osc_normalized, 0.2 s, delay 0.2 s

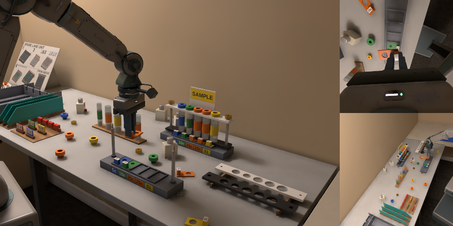R 506 -22 167, 0 0 -100, -91 -41 0, 11. Base. Camera -10 -868 582, 59 74 -33, 78 -62 2

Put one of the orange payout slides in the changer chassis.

[-0.005, -0.050, -0.219, 0.001, -0.008, -0.089, 0.87, 0.000, 0.000, 0.000]
